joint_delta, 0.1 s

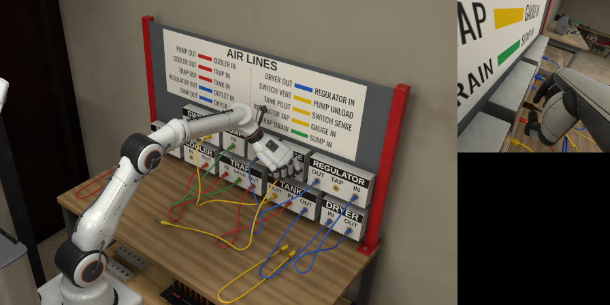R joints 7 37 63 -61 74 85, 818 -213 213, 35 -1 -94, -4 -100 0, 9, tips 23 45 154, 25 89 156, 9 63 95, -14 59 84, -31 57 76. Torso joints 439. Base. Camera -508 -981 1251, 67 52 -53, 62 -79 0

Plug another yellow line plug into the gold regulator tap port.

R500500498500503497501t501499501i500499501m499500508r500499506l501499504 B500500500
